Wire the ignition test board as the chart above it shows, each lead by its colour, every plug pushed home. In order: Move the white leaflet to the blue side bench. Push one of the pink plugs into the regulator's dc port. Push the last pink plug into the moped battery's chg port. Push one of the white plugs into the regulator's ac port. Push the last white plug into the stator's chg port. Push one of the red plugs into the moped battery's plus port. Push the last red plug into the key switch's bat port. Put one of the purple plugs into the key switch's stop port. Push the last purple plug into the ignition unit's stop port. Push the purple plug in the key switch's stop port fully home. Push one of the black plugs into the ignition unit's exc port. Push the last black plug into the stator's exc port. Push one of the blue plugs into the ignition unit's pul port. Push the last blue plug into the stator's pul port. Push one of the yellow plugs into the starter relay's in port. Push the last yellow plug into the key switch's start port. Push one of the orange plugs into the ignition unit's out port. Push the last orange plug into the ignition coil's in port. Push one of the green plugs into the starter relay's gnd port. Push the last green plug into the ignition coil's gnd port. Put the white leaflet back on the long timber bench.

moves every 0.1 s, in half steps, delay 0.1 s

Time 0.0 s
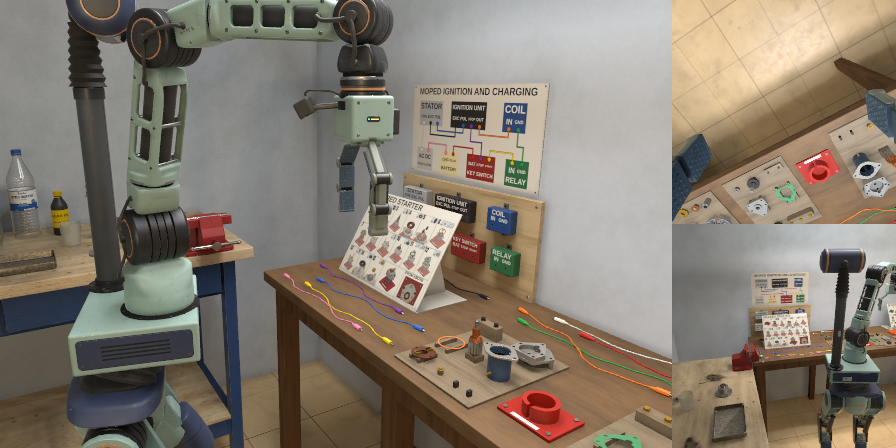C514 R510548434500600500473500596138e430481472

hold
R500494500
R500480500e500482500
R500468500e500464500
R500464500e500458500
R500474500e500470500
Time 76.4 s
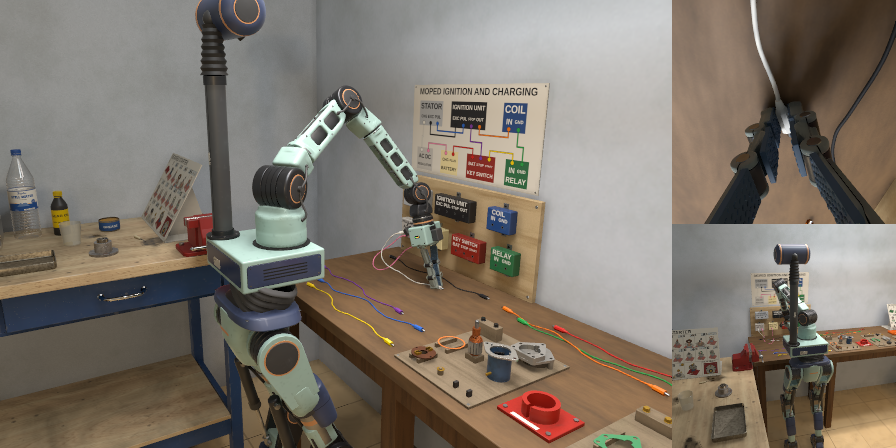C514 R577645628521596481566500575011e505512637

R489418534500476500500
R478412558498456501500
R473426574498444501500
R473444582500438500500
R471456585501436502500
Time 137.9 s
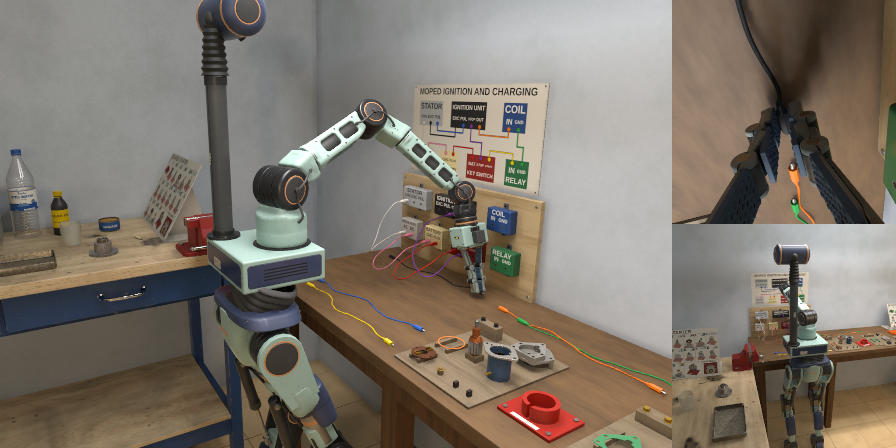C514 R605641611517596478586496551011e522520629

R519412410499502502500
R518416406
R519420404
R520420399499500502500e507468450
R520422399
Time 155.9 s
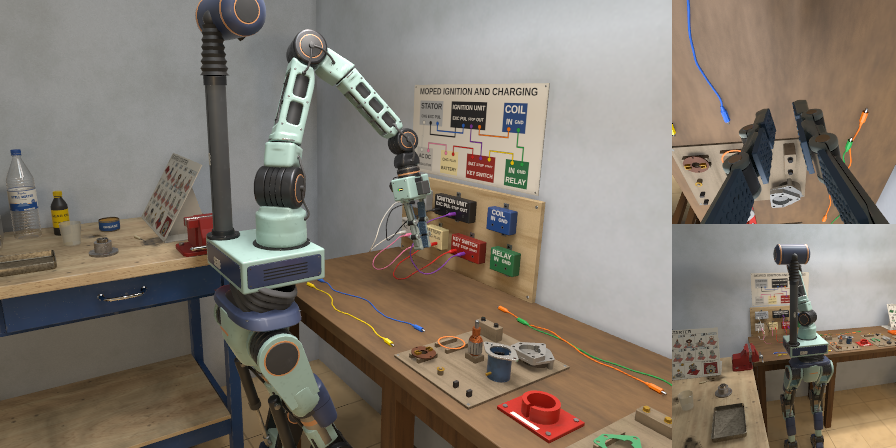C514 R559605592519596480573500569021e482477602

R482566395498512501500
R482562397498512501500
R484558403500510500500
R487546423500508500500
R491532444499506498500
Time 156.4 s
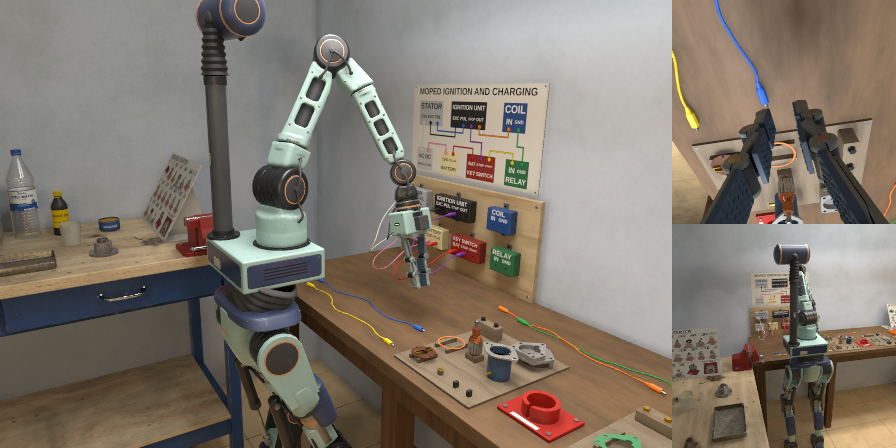C514 R554622564516596478580500560021e498481598

R495516472
R497504490500502500500
hold
hold
hold
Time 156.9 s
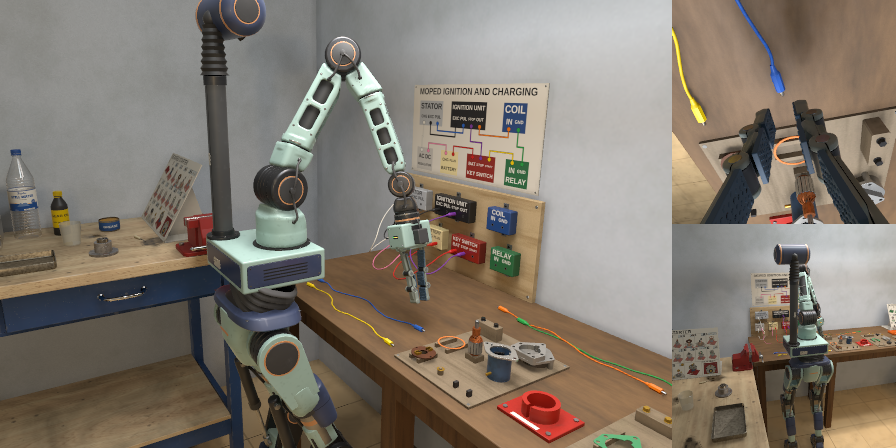C514 R553626557516596478582500558021e504482593

hold
R500518500500498500500
R498540501500496500500
R498560499500496500500
R498568501500496500500
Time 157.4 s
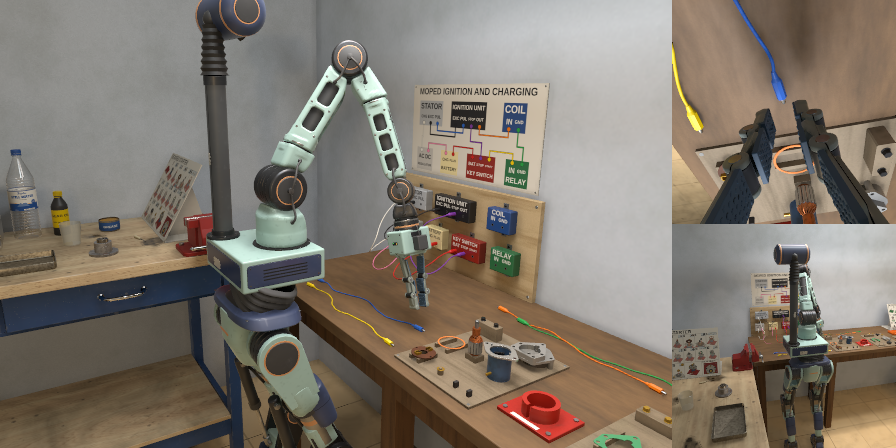C514 R553632557516596478581500559021e508484593

R498560501500496500500
R500546500
R500528500
R500518500
R500510500
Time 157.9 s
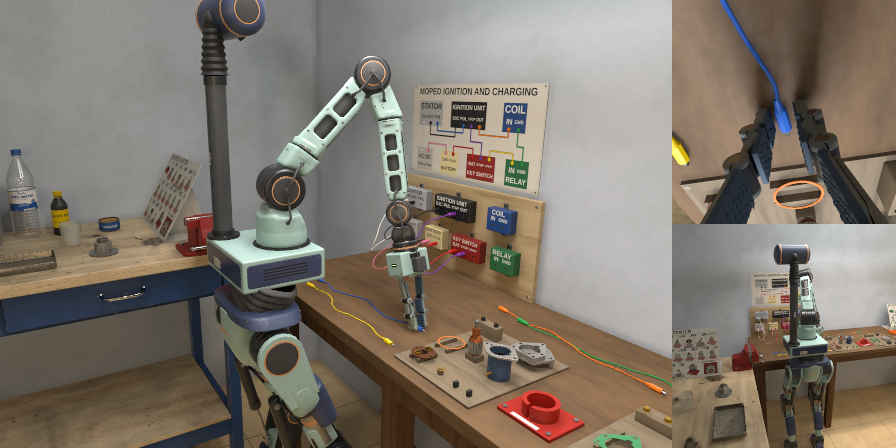C514 R553644557516596478579501561021e522493590

R500506500500500500490
R500506500500500500490
R500506500500500500490
R498506499500500500494
R498506499500500500494
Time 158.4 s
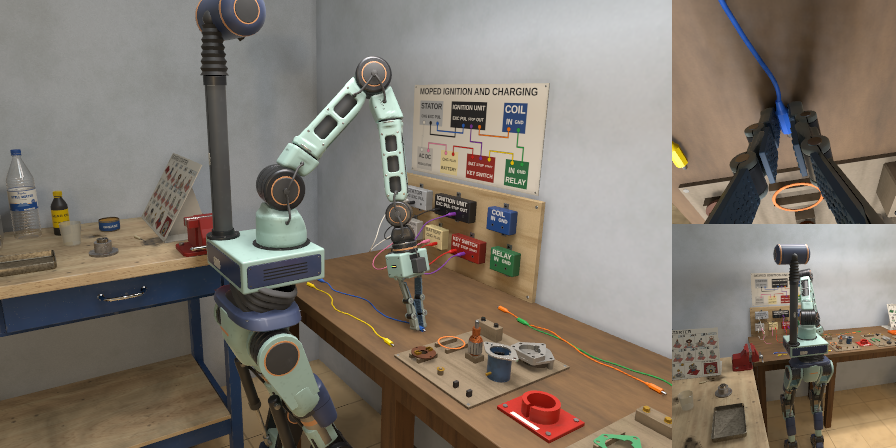C514 R553645557517596478579500561012e523494590

R500506500501500502494
hold
hold
R499476504500498500500
R503444512500496500500
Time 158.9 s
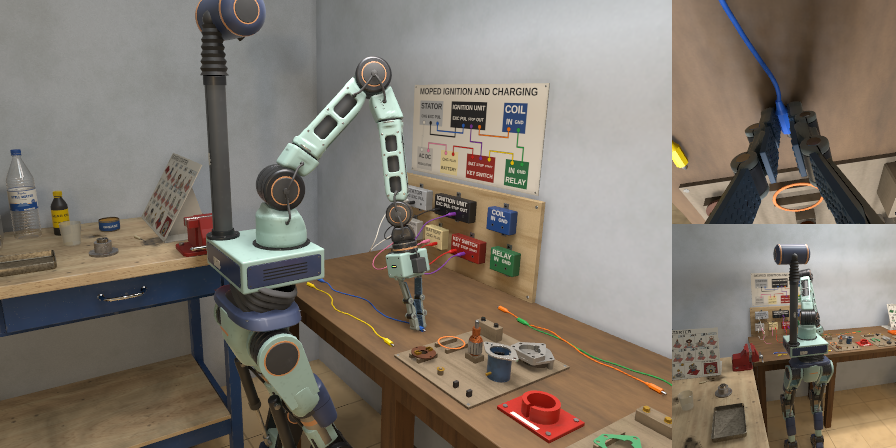C514 R553645557517596478579500561011e523494590

R509418535500490500500
R514412560498484501500
R520418582498480501500
R526428595500478500500
R527434598500476500500
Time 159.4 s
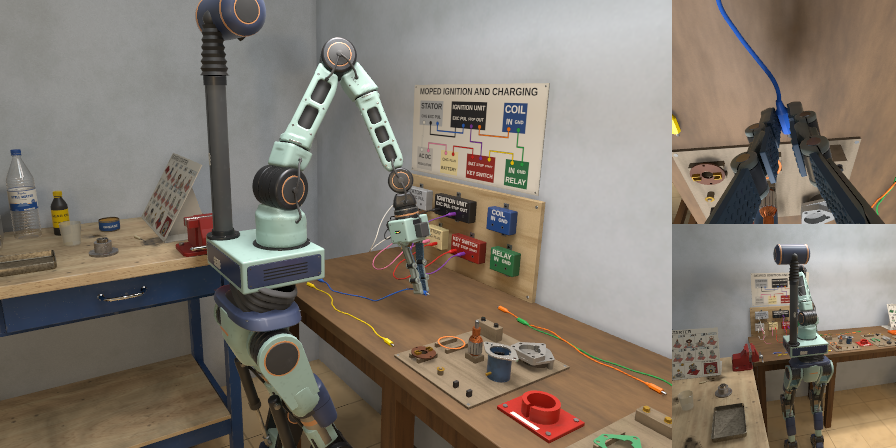C514 R556625569519596480572500569011e501482599

R527436600498474501500
R527438600498474501500
R528438602500474500500
R528438602502474499500
R526438603500474500500
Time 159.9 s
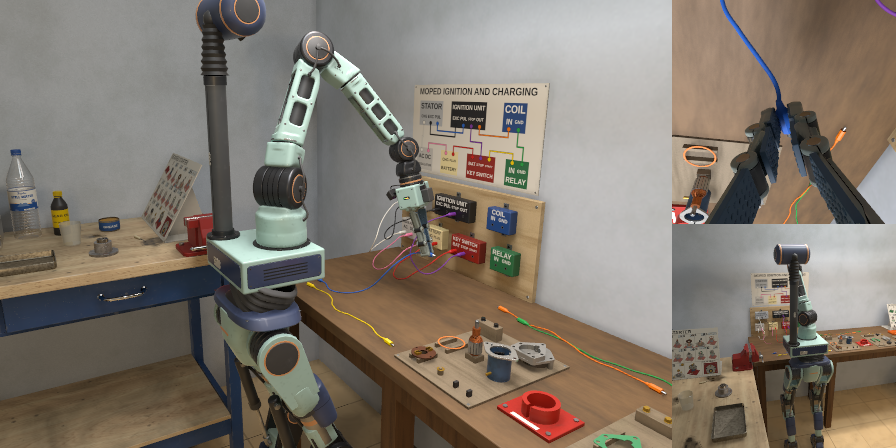C514 R564606599524596485552500586011e485478603

R526438603500474500500
R528440602500474500500
R527442605502470499500
R525450607501462502500
R523464606500454500500
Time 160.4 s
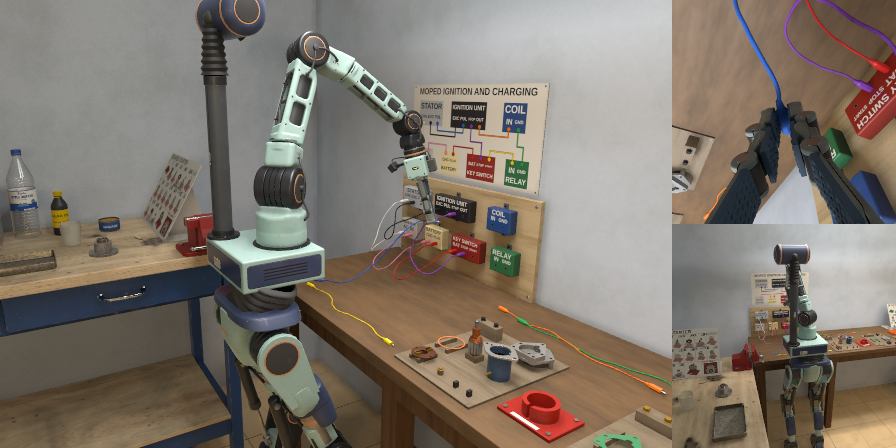C514 R571590627527596492527500596011e482478604

R521482600502446499500
R516498589502440499500
R512510573502440499500
R507518564502444499500
R506520559502448499500
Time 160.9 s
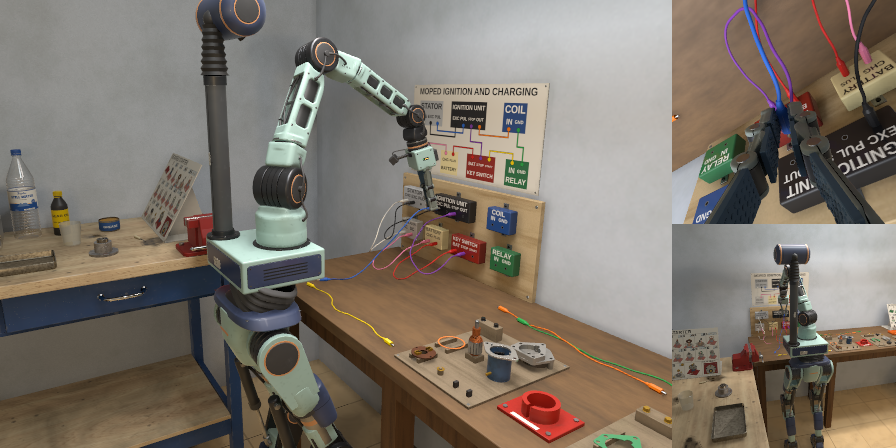C514 R575588651527596506475501597011e487481608

R504518546502456499500
R503514532501468502500
R500506516502484499500
hold
R499500498500500500500
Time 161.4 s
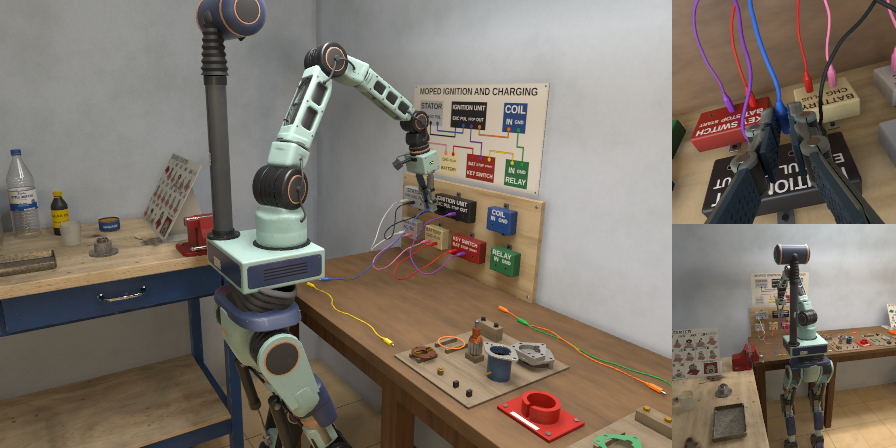C514 R576591660524596514448500586011e493483609

hold
hold
hold
hold
R513508503
R527514507
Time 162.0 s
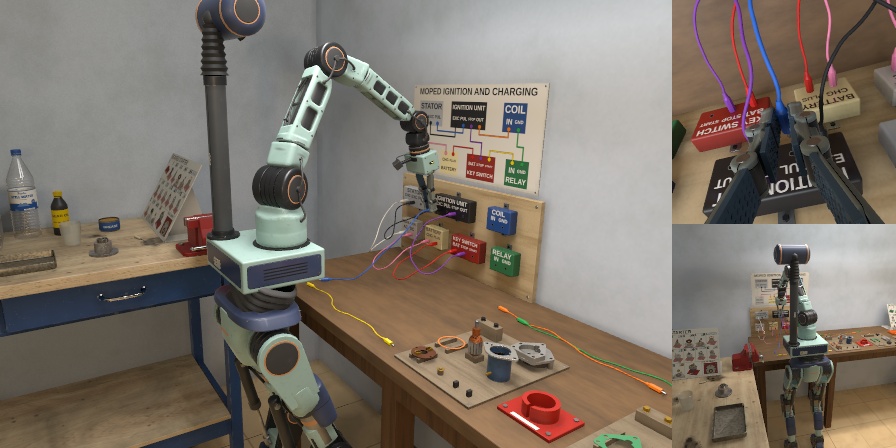C514 R576591660524596514448500586011e493483609

R532514510
R530510512
R524504512
R518502512
R515498508
